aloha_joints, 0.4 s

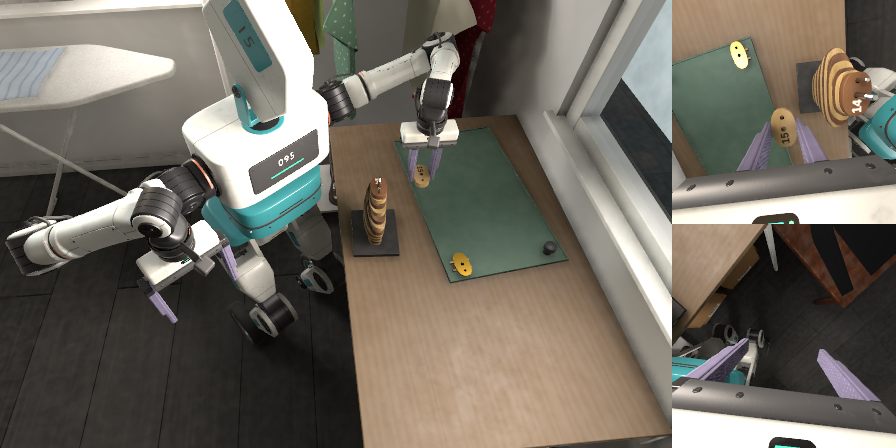R joints 153 66 -113 108 -55 115 -135, 320 -339 1092, 0 0 -100, 0 -100 0, 128. L joints 127 65 -98 120 -64 104 19, 343 283 999, 0 1 -100, -61 -79 -1, 42. Torso joints 264. Base. Camera 807 -398 1866, -46 38 -80, 66 75 -2
[2.219, 1.129, -1.717, 2.088, -1.111, 1.824, 0.335, 0.33, 2.665, 1.154, -1.966, 1.893, -0.954, 2.014, -2.348, 1.00, 0.264, 0.000, 0.000, 0.000]

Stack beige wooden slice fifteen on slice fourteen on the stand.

[2.276, 0.911, -1.624, 2.009, -0.950, 1.836, 0.486, 0.23, 2.665, 1.155, -1.966, 1.893, -0.953, 2.014, -2.348, 1.00, 0.264, 0.000, 0.000, 0.000]
